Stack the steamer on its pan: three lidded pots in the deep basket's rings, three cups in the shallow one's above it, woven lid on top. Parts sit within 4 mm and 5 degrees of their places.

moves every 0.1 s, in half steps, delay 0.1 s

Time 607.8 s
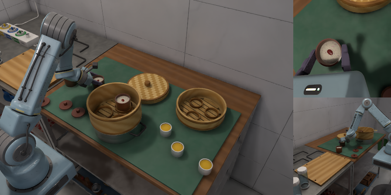C542 R438700497569565531542499409065e424598444

hold
hold
R500486500500504500500
R502466497500510500500
R502438492502518501500e486464468
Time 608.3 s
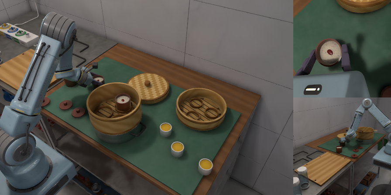C542 R438699497569565530541499409065e424597443

R505416484502526501500e480454455
R509404473500530500500e473448447
R513402463501532498500
R518408450501532498500
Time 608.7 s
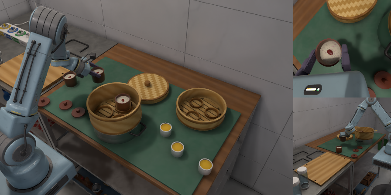C542 R439683494573566518524499403065e420588434

R521414438500532500500
R525422427500534500500
R528434419500534500500
R531448414500532500500
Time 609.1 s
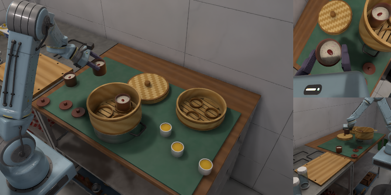C542 R443664481576565500500500400065e413577420

R533456406500532500500
R533464401500532500500
R534472399500532500500
R535482398498532499500
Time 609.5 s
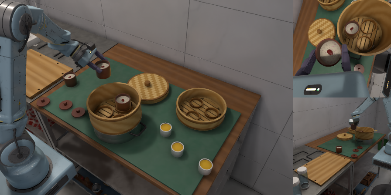C542 R450655461573566482476500403065e406570407

R536490396498534499500
R534498399501532498500
R533504398501532498500
R531512402500532500500
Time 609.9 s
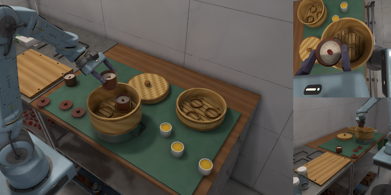C542 R458652438567565464453499412065e402567397

R528518414500528500500
R520520440500520500500
R511518467500512500500
R503512488500506500500
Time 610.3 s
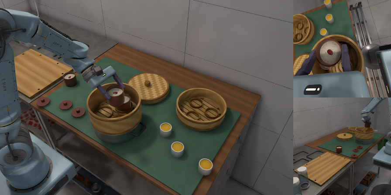C542 R463656420558566452436499423065e402567394

R501504498
R500500500
hold
hold
hold
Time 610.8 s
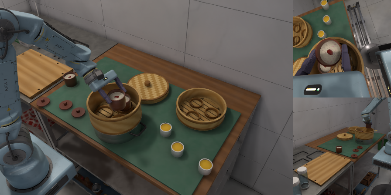C542 R464658418557566450434499425065e404567395

R499512502e517506503
R499530502499502497500
R500558500
R500578500
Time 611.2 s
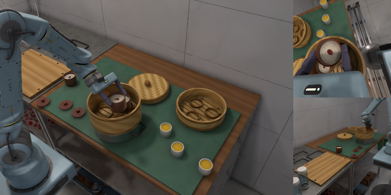C542 R464662418557565449434500425065e407568396

R500582500
R500574500
R497554501
R497534501
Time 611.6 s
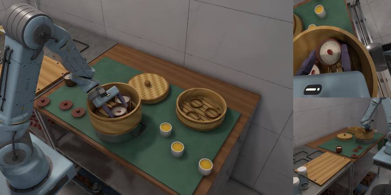C542 R464679418557565449434499425065e421574405

R498518499
R501510498
hold
hold
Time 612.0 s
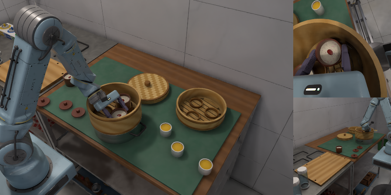C542 R464683418557565449434500425065e425577408

R500500500500500500510
hold
hold
hold
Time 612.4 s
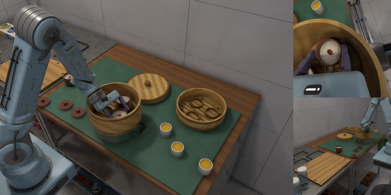C542 R464683418557565449434500425072e425577408

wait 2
R498486499501496503500
R495468501500490507500
R486444512500482512500
R476430532501476517500
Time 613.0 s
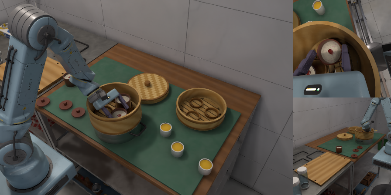C542 R463680418557566451436498423072e422575405

R461432554502472520500
R451448571502472520500
R443470584502470520500
R438488589503470523500
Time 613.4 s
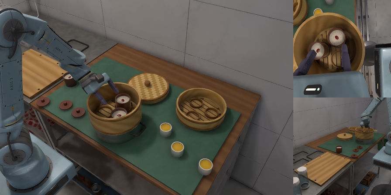C542 R455666429556574463453492412072e406568397

R438502589503470523500e509504517
R437510590502470520500e522510525
R436518588502472520500
R433524588501470522500
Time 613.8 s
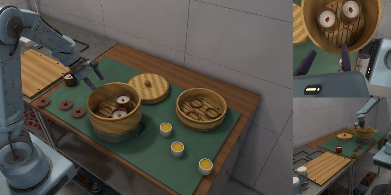C542 R442665448550583477477488404072e406568400

R437528586501470522500
R437532586503470523500
R437536586504470521500
R438538584504472521500
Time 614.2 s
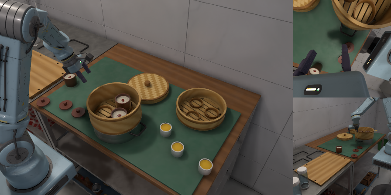C542 R428671467540591488501487401072e413573410

R438540584503472523500
R440542581501470522500e539548567
R439546578502470520500e536554568
R439548578504470521500
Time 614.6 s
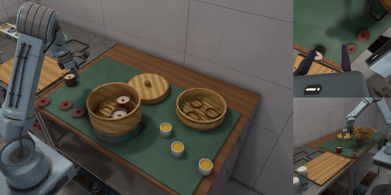C542 R414679486527596497525490404072e420582424

R443550576504472521500
R450550568503474518500
R465542547502480513500
R480530525501488510500
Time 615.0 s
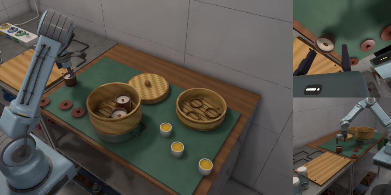C542 R402690502512599503546497411072e425594439

R494516510
hold
R500500500500498500500
hold
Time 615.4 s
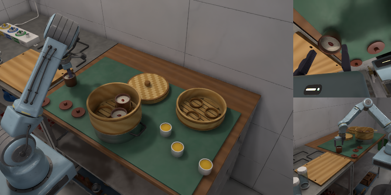C542 R399694505508600504551499414072e427599443

hold
R501510498
R501522498503500499500
R500532500
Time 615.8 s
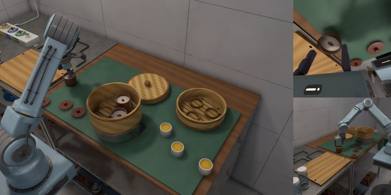C542 R399695505508600504551499414072e427599443

R497536501
R496532502
R498520503
R499512502
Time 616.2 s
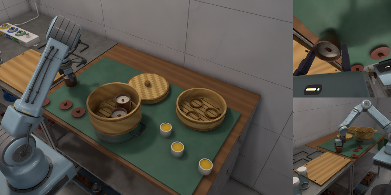C542 R399702505508600505552500414072e427602446

R500508500
R500504500
hold
R500500500500500500483
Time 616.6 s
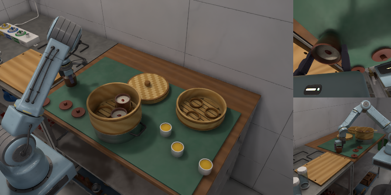C542 R399704506508600505551500414072e427603447

hold
hold
hold
hold
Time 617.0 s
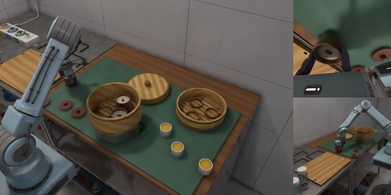C542 R399704506508600505551500414065e427603447

hold
hold
hold
R504486498500502500500
R508470491500504500500e507484481
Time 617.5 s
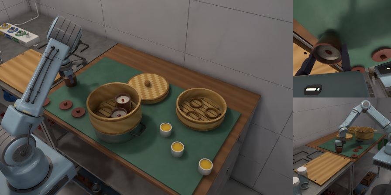C542 R399703505508600505551500414065e427603447

R519448472500508500500e511464458
R532434454500510500500e513448435
R540428440500510500500
R547432433500512500500
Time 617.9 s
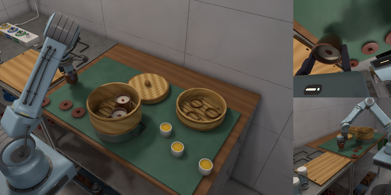C542 R404692498508600505546500411065e429596438

R551436430500512500500
R550438428499512502500
R551442426499512502500
R554444425498512499500
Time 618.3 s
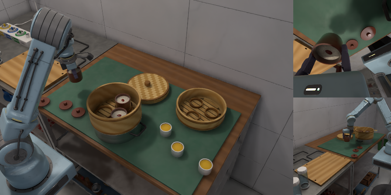C542 R415678483508600504538500408065e430583418

R555446423498512499500
R553448422500512500500
R551454426500512500500
R551458430500512500500
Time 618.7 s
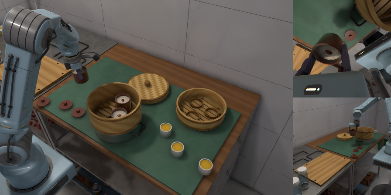C542 R426667466509600503530500405065e423574398

R548464435500510500500
R544468438500510500500
R541472443500508500500
R539478446499508502500
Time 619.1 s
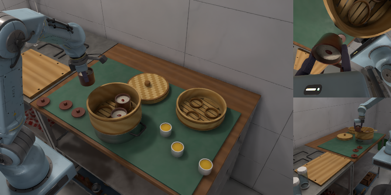C542 R436659452509600502522500403065e412568385

R534484451500508500500
R533486452500506500500
R535490449500506500500
R545502441500508500500
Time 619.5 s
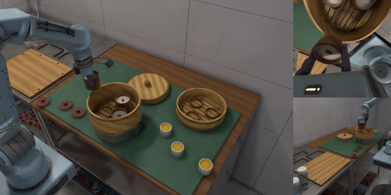C542 R443656441509600502518500402065e402565380

R541516443500510500500
R524524463500508500500
R510524487
R504514498
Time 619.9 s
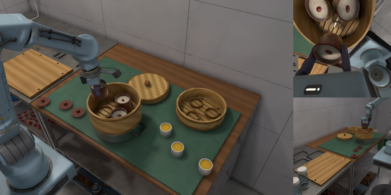C542 R450660431509600501512500401065e402565377

hold
hold
hold
hold
R499514502
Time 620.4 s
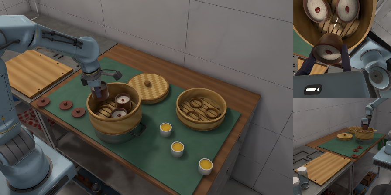C542 R451661431509600501512500401065e404566376

R499530502
R500556500503502499500e561516492
R500578500e580524499
R500582500
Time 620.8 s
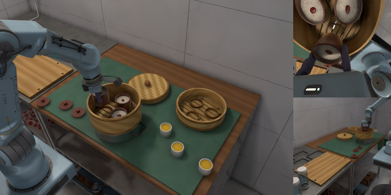C542 R450670431509600501511500401065e412568375

R499574502
R498552499
R500532500
R500518500
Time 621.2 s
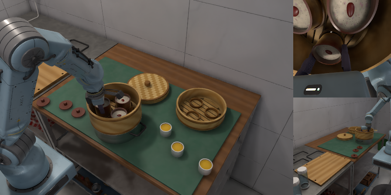C542 R451684431509600501511501401065e426573379

R501510498
hold
hold
hold
R500500500500500500510
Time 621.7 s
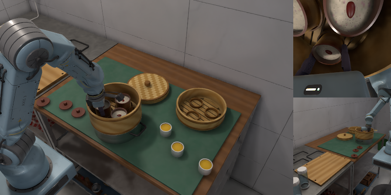C542 R451686431509600502511501401065e428574380

hold
hold
hold
hold
hold
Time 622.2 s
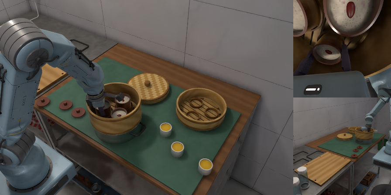C542 R451686431509600502511501401072e428574380

R499488497
R500470496
R498444499500498496500
R495426504502496489500
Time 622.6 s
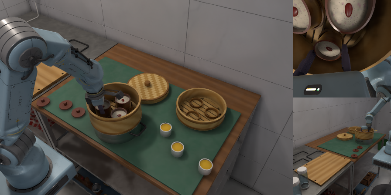C542 R451682430510600502511501401072e425572378

R484436511503496488500
R474456520503496488500
R471466522503496488500
R460476528501496487460e382486558
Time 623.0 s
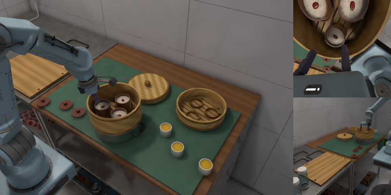C542 R447669433519598504514502401072e406566379

R446494535503496483460e377494569
R437504546504494481460e391502558
R433516546505494480500e403510554
R427530552504494477500
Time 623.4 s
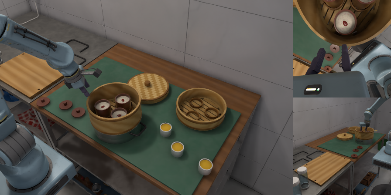C542 R435668442531595507518502402038e381565392

R424540553505494475500
R428544550505492475500
R429550548506492478500
R429554548506492478500
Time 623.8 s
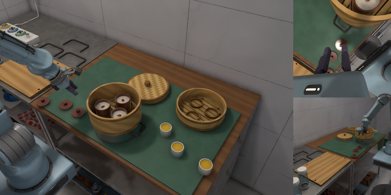C542 R419677453548587513524501403029e357572406

R436558545506492478500
R439562543505492475500
R446564540504494477500
R454562533505494480500
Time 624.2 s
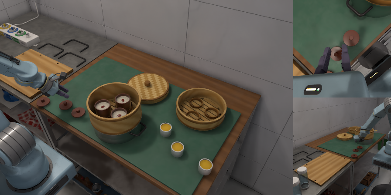C542 R405690463562576519529500404029e330590419

R472550520504494486500
R486534508502496492500
R496518502
R499506502501500498500
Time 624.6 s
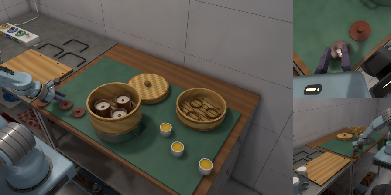C542 R400700466568570522532499405029e314608424

hold
hold
hold
R500512500
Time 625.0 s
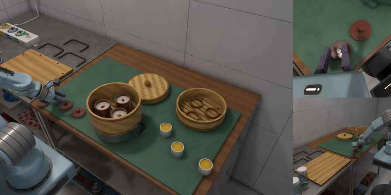C542 R400700467568569523532499405029e313609425

R500524500
R498526503
R499524506
R499518506
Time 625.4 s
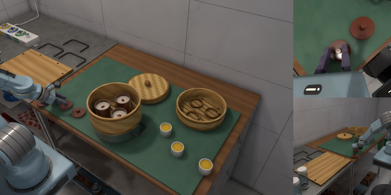C542 R400704467568569523532499405029e312612427

R497510505
hold
hold
R502500501502500501478
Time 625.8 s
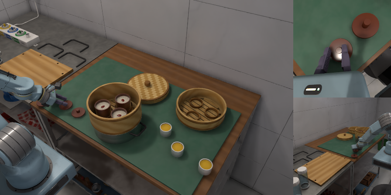C542 R399706468568569523532499405029e312615429

hold
R500500500500500500500
hold
hold
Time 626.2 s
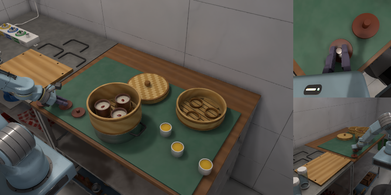C542 R400706468568569523532500405015e312614429

hold
hold
hold
R500484500
R503464499500502500500
